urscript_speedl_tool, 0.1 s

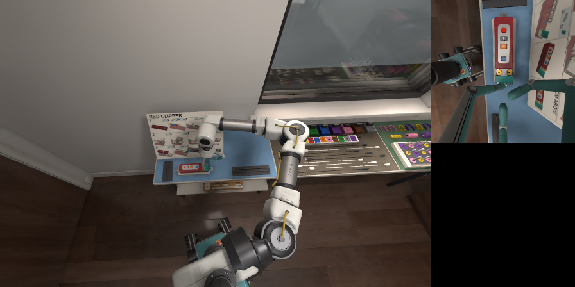R -50 922 390, -3 100 -4, 46 5 88, 9, tips 0 0 200, 13 8 146, -14 8 146. Base. Head -22 60. Camera 1010, 0 87 49, 100 0 0

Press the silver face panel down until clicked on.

speedl(in_tool([0.146, -0.074, 0.022, 0.46, -0.01, 0.00]), a=5)
rq_move(243)
set_thumb([0.000, 0.000, 0.000])
set_index([0.000, 0.000, 0.000])
set_middle([0.000, 0.000, 0.000])
set_base([0.000, 0.000, 0.00])
set_head([0.00, 0.00])
